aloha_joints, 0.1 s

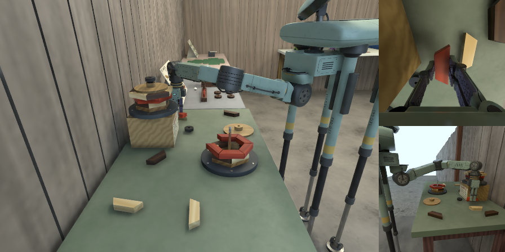R joints -12 108 94 85 72 88 -43, 715 -298 67, 1 -1 -100, -49 -87 0, 29. Torso joints 607. Base. Camera 965 868 531, -23 -88 -42, -96 27 -4
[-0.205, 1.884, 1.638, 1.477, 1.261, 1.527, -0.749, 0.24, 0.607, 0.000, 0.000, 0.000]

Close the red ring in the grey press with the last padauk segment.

[-0.333, 1.907, 1.566, 1.668, 1.238, 1.543, -0.977, 0.16, 0.607, 0.000, 0.000, 0.000]
